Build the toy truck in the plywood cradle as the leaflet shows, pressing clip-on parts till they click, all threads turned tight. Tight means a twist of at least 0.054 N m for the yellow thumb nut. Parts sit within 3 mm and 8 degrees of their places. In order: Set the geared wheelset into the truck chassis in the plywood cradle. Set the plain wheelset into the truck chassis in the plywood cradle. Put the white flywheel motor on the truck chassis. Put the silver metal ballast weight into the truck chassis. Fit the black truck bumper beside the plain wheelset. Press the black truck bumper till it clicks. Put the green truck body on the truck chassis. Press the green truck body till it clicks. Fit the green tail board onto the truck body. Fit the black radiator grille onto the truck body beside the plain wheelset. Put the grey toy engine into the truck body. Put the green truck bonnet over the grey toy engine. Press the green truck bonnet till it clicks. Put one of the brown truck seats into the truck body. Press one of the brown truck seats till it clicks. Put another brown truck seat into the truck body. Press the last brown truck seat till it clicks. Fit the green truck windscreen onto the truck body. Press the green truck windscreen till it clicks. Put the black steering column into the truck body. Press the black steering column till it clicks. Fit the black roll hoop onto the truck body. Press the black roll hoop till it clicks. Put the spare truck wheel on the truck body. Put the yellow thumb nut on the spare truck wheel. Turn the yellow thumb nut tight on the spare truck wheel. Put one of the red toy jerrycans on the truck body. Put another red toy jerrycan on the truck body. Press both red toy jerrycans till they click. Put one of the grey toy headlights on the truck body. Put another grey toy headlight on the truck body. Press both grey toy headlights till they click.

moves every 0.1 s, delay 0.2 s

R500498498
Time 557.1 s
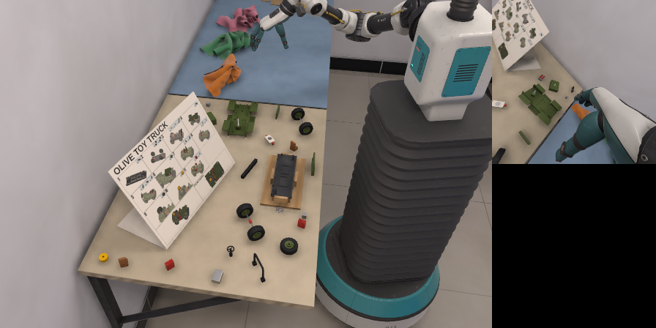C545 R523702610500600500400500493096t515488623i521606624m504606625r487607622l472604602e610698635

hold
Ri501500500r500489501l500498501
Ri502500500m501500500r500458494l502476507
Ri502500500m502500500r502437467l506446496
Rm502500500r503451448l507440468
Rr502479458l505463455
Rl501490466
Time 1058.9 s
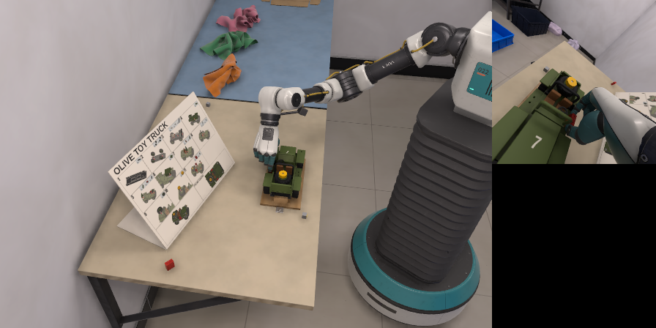C545 R519755509501600500480500402009t515531624i515565625m506545562r490543556l478542551e589721572

Rt500495500i500505500
Rt500492500i500506500m500499505r500498504l500499502
Rt500495500i500503500m500498507r500499503l501498505
Rt500497500m500499508r500498507l500499504
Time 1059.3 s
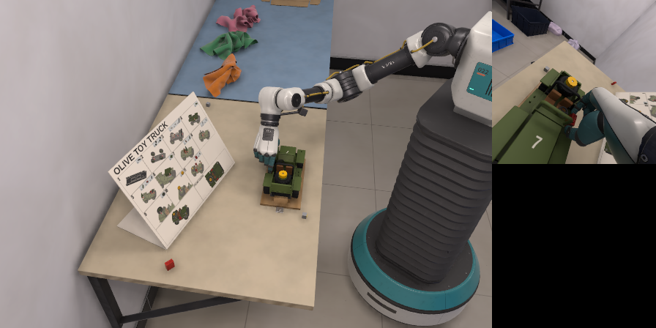C545 R519755509501600500480500402016t515526624i515569625m506545562r490543556l478542551e589721572

Rt500497500m500500506r500500504
Rt500496500m500500504r500500504l500500502
Rr500500502
Rm500500502r500500502
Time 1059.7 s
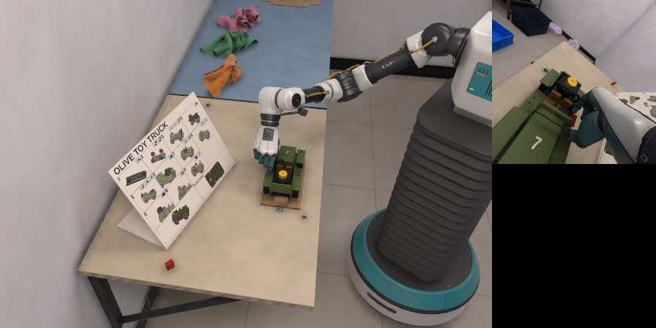C545 R519755509501600500480500402018t515524624i515572625m506543573r490541563l478540557e589721572

R501498501t500495501l500500502
Rr500500501
R501493501t500494501r500499501l501500501
R501485501
R501476501l501499501
R502470500
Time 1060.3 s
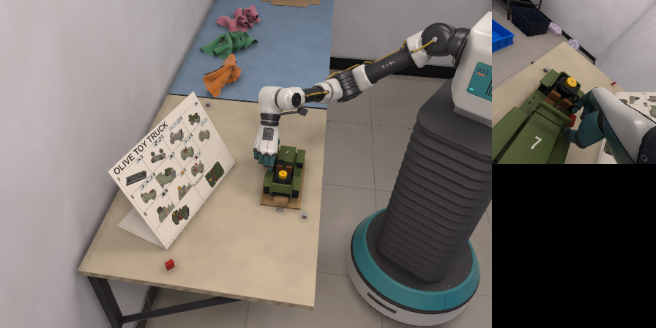C545 R519753509502600500479500402021t515522624i515572625m507543574r490540566l479540559e589720572

R502470500t500502500
R502473500t500503500
R501480500
hold
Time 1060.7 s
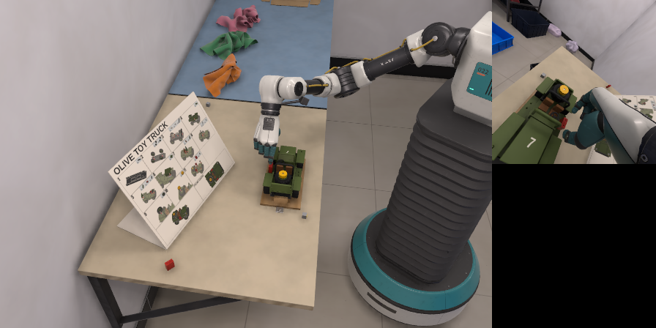C545 R519742509501600500479500402022t515521625i515572625m507543574r490540566l479539560e586717573

hold
hold
hold
R499494497501503502500t500499500i500502500
R497489493501506504500
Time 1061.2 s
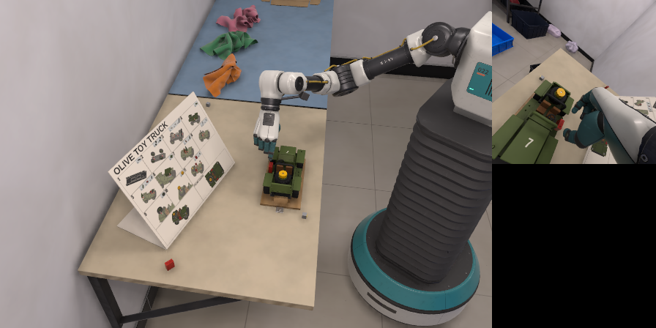C545 R519740509501600500480500402021t515522625i515572625m507543574r490540566l479539560e586716573

R494483489502509507500
R492480487503511509500
R491478485503513510500
R490477484504514510500
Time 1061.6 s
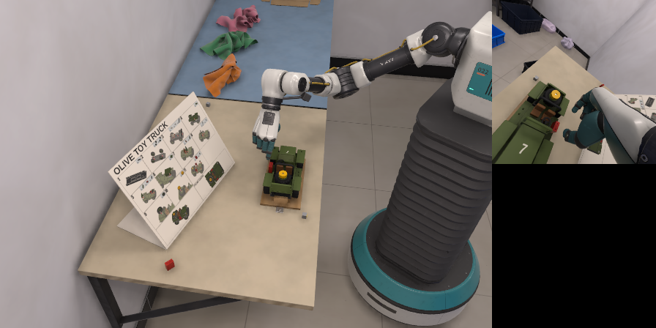C545 R517737507497600502472501404023t515521625i515573625m506543574r490540566l479539560e586717570

R490477484504513510500
R491479485505512510500
R493483489504510508500
R496487492503508505500
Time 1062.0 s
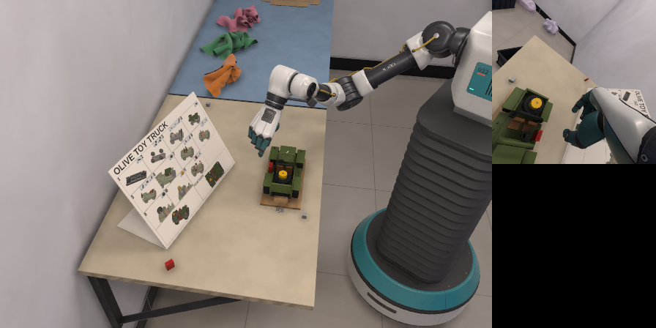C545 R512728501484598509455501411023t515521625i515573625m506543574r490540566l479539560e586720557

R498492496502504503500
hold
hold
hold
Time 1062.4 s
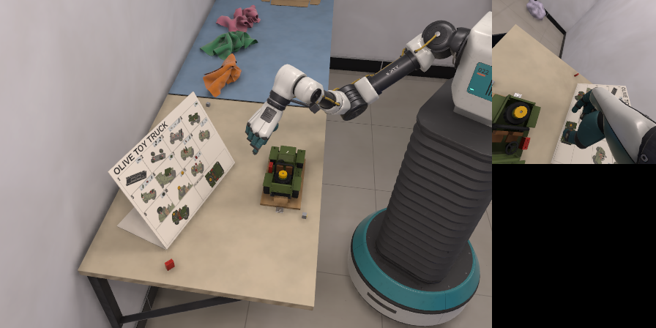C545 R509723498478596515445501416023t515521625i515573625m506543574r490540566l479539560e587720546

B501500500
B505500500
B512499500
B518499500
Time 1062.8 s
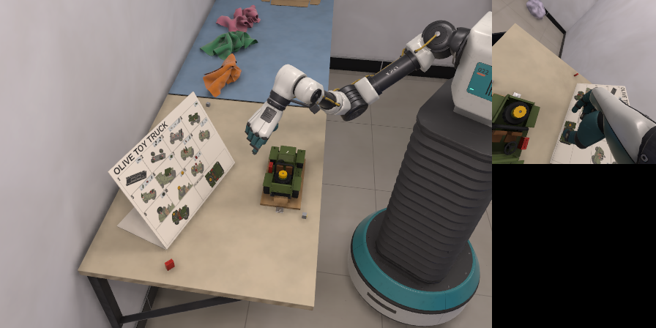C545 R509723498478596515446501416023t515521625i515573625m506543574r490540566l479539560e587720545

B524499500
B530498500
B535498501
B538498501
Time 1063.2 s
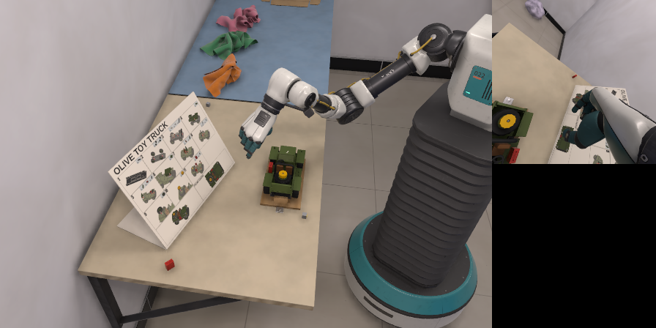C545 R503723492478596515446501416023t515521625i515573625m506543574r490540566l479539560e583720541

B543498501
B545497500
B547497500
B550497500
